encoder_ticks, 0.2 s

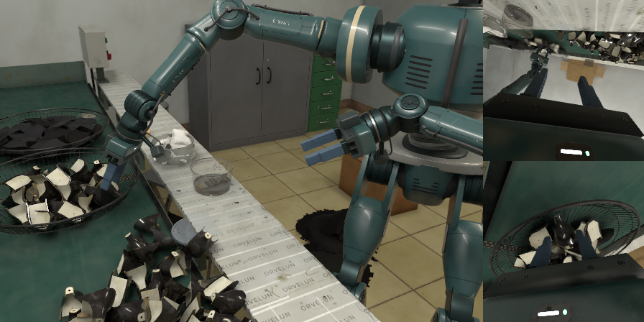R joints -56 115 2 66 -66 27 -118, 436 -700 802, 29 -33 -90, 93 33 17, 47. L joints 69 4 -91 114 -163 53 -119, 343 -227 944, 40 -82 -41, 90 44 0, 60. Torso joints 341. Camera 1084 -10 1278, -81 -41 -42, -45 89 1
1409,3358,2071,2803,1298,2352,710,47,2835,2096,1012,3346,190,2654,697,60,341

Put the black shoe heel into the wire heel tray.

1593,3367,1937,2898,1241,2377,765,47,2835,2097,1012,3347,190,2654,697,60,341
